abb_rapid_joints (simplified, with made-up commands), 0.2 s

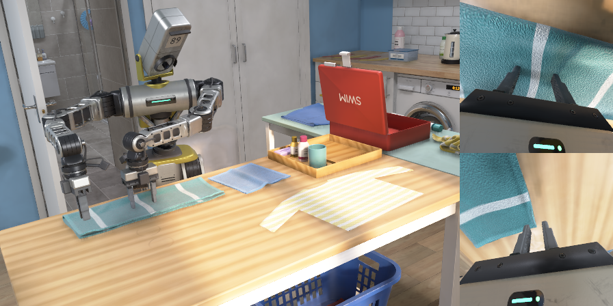R joints 90 35 -90 50 -89 82 -92, 617 -315 72, 14 4 -99, 95 27 14, 24. L joints 81 -19 -84 44 79 -90 77, 472 -137 20, -1 0 -100, -26 96 0, 64. Torso joints 382. Base. Camera 1960 -198 650, -92 23 -32, 26 96 -7
T_ROB_R: MoveAbsJ [90.3,35.2,-90.1,49.8,-89.4,81.9,-91.6], v10, fine, tool0;
T_ROB_R: g_MoveTo 23.6;
T_ROB_L: MoveAbsJ [80.9,-18.6,-84.5,43.8,78.7,-89.8,77.4], v10, fine, tool0;
T_ROB_L: g_MoveTo 63.7;
Set_torso [382.3];
Set_base [0.0,0.0,0.0];

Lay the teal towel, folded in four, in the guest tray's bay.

T_ROB_R: MoveAbsJ [90.3,35.2,-90.1,49.7,-89.4,81.9,-91.6], v10, fine, tool0;
T_ROB_L: MoveAbsJ [80.9,-18.6,-84.5,43.8,78.6,-89.8,77.3], v10, fine, tool0;
Set_base [0.0,-0.1,0.0];
